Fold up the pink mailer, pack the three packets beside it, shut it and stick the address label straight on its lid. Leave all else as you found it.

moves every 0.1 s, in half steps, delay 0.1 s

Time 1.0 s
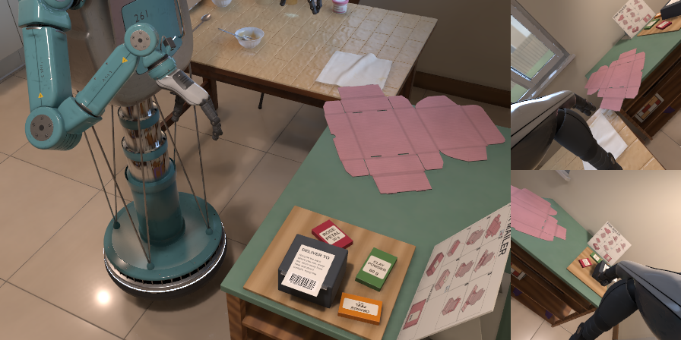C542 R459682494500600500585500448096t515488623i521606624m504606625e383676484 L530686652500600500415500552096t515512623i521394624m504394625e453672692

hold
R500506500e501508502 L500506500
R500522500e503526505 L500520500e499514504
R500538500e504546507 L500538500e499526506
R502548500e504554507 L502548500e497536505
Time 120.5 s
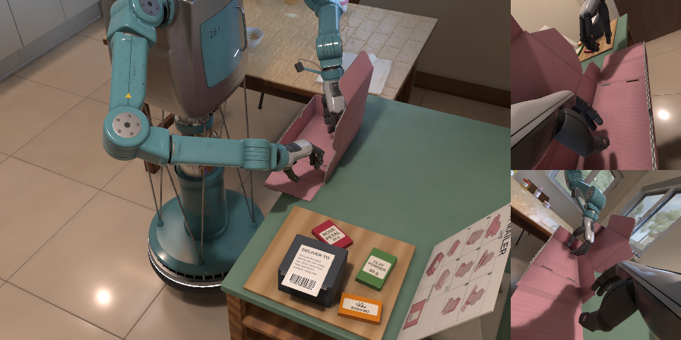C542 R524728500530593521576464553044t515517625i521577625m504576625e426669470 L547736559496599514472486595022t516471624i522435625m504434625e547675649

R551528459503504495500 L500540502
R567530487 L502524500
R566530526500500500500 L501524506i500497501
R547526544e545518517 Li500494502
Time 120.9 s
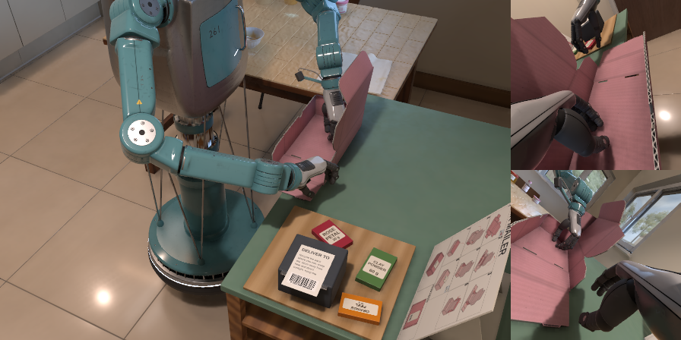C542 R535733494534591523576459550044t515517625i521577625m504576625e433677475 L547741558496599512472488595018t516471624i521440624m504437624e545678647

R524514530e521506505 Li500492502m500496502
Re506500499 Li499491502e502500499
R502502500 Li499490503m500495503
Li499489503
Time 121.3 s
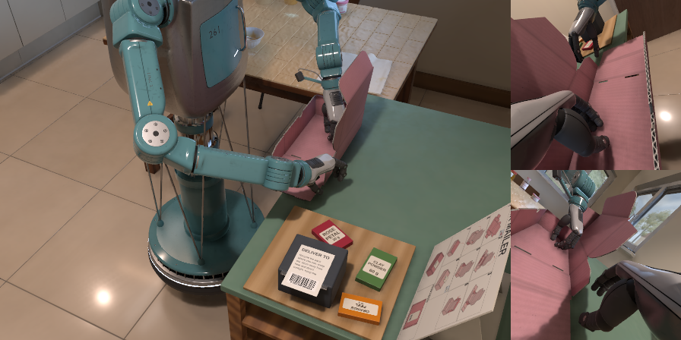C542 R539736500534591522576459550044t515517625i521577625m504576625e439679477 L547741558496599511472488595018t516471624i521440623m504437624e546678647

L500520508i500488503m500494503
Li500488503
Li500487503
R505502497 Li500486503m501494503
Li500485504m501493504
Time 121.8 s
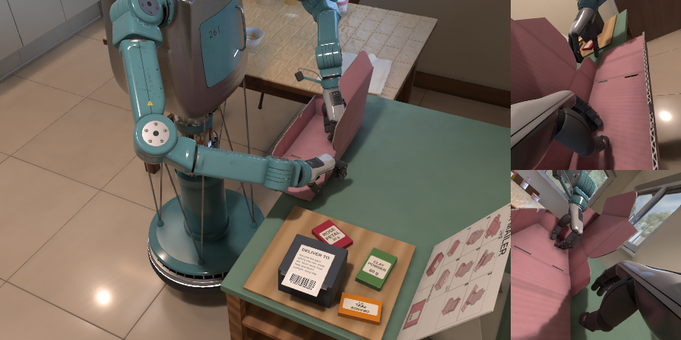C542 R539736500534591522576460550044t515517625i521577625m504576625e439679477 L547741558496599511472488595019t516471624i521439624m504436624e546678647

Li500484504
Lm500493504
Li500483503m500493503
R502502500 Li500482503m500493503
R499500514 L501524506m500492503
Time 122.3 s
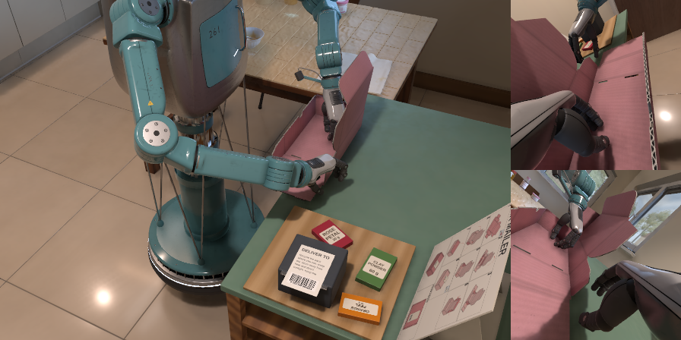C542 R539736500534591522576459550044t515517625i521577625m504576625e439680477 L547741558496599511472488595019t516471624i521438625m504436625e546677647

R493500531500498500500 Li500481502
R478500532500492500500 Li500480502
R464500522500488500500 Li500479502
R460500521500486500500
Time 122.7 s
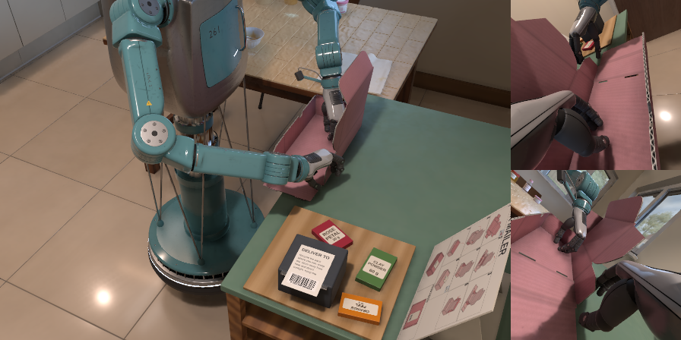C542 R536736505533591523574459553044t515517625i521577625m504576625e435679476 L547741558496599511472488595020t516471624i521437625m505435625e546677647

R465502527502484500500 Li500480503m499492503
R475502535500482502500
R484500541497482503500i501499500 Lm499491503
R493500546494482507500e522486493 Li501480503
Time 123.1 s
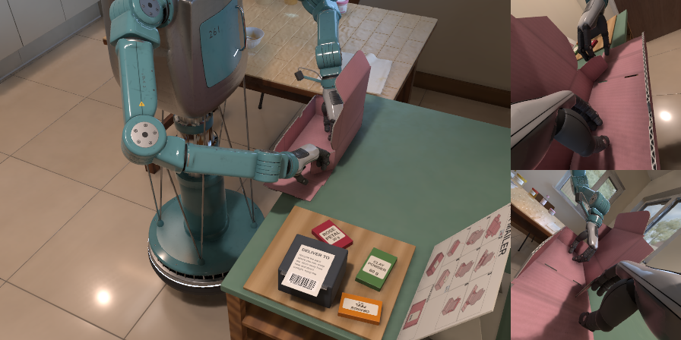C542 R529736511531592526569460560044t515517625i521577625m504576625e433679476 L547741559496599511472488595021t516471624i521436625m504435625e546677648

R503500548491482512500
R514502546486486515500 Li501479502
R522506546481490518500
R529508544478494522500
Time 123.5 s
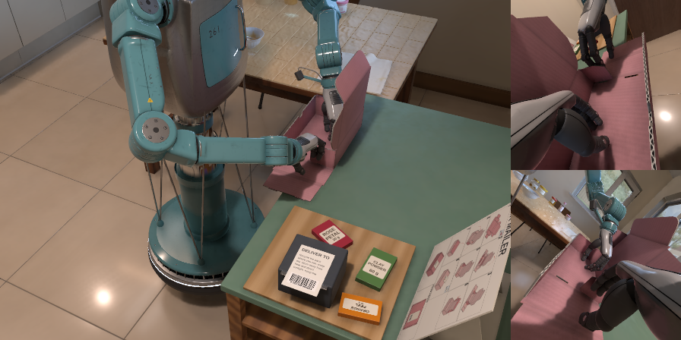C542 R528736521521595523563469571043t515517625i522576625m504576625e440676475 L547741559496599511472488595021t516471624i521436625m504434625e546677648

R534510539476498523500 Li501479503
R542512532475500521500i499501500
R545514525477500517500
R534510514487502511500 Li502479502
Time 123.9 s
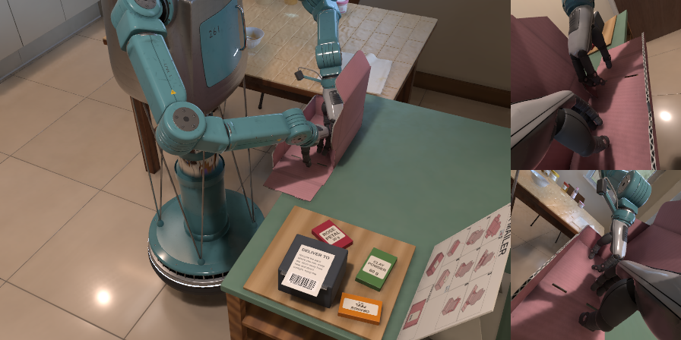C542 R534738529505600506564492576043t515517625i522576625m504576625e456673478 L547740559496599511472488595022t516471624i521435625m504434625e546677648

R514506501 Li502478502m500493503
R488498481508496494500m501501500
R466494461520490484500 Lm499494503
R457490440527486480500
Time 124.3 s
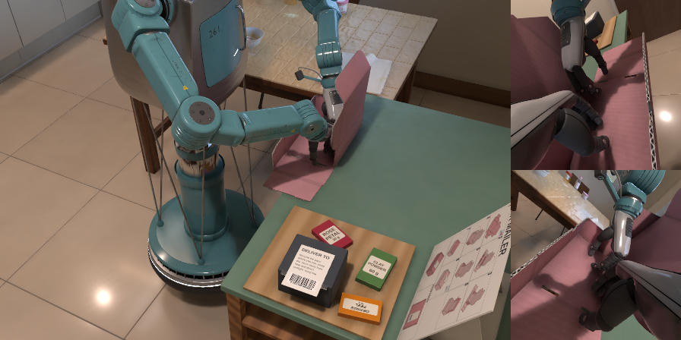C542 R536738529504600504563495577044t515518625i521577625m504577625e456673478 L547740559496599511472488595022t516471624i521435625m504434626e546677648

R456488426530484478500
R440490432525488481500m499500500
R419496450522494487500
R402500462519496488500 Li501477502m499494502
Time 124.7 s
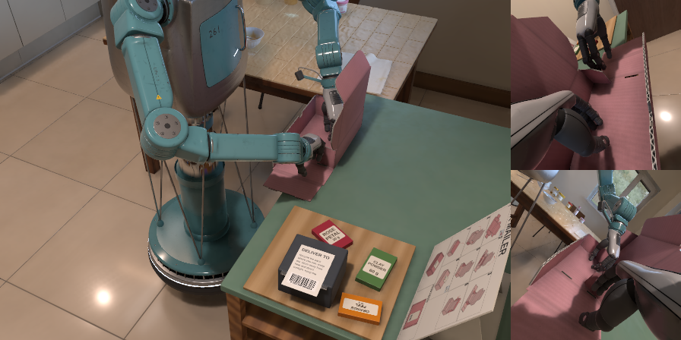C542 R524736516517596523553471579044t515518625i521577625m504577625e437675474 L547740559496599511472488595021t516471624i521435625m504434626e546677648

R396504469517498490500e396486486
R394504489506504485500e390472488
R394504514495510478500e384460493
R410504542488512474500 Lm500494502
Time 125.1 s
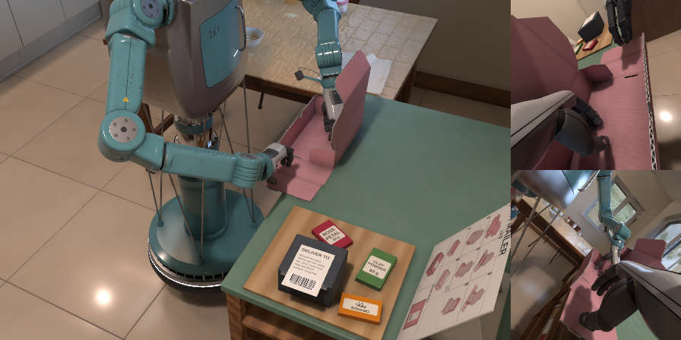C542 R505736512525592531551461577044t515517625i521577625m504577625e419672472 L547740559496599511472488595022t516471624i521435625m504434626e546677648

R436506561484514474500
R482504557488510483500 Lm500495502
R523504542496504493500
R545502517 Li501477501
